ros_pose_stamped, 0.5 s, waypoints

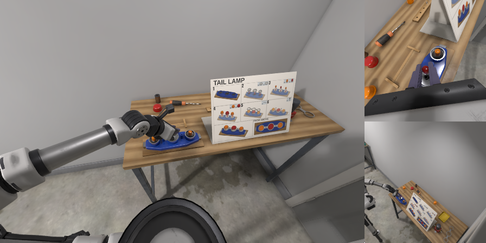R 633 -44 101, 45 -55 -71, -78 -63 0, 17. Base. Camera 250 -13 538, 69 -11 -71, -16 -99 0
pose: {position: {x: 0.6326, y: -0.0443, z: 0.1011}, orientation: {x: 0.834, y: -0.398, z: 0.346, w: 0.163}}
gripper: {position: 0.0169}
base: {forward: 0.0000, left: 0.0000, turn_left: 0.000}

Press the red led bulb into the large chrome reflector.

pose: {position: {x: 0.6325, y: -0.0306, z: 0.0754}, orientation: {x: 0.834, y: -0.398, z: 0.346, w: 0.164}}
gripper: {position: 0.0084}
base: {forward: 0.0000, left: 0.0001, turn_left: 0.000}
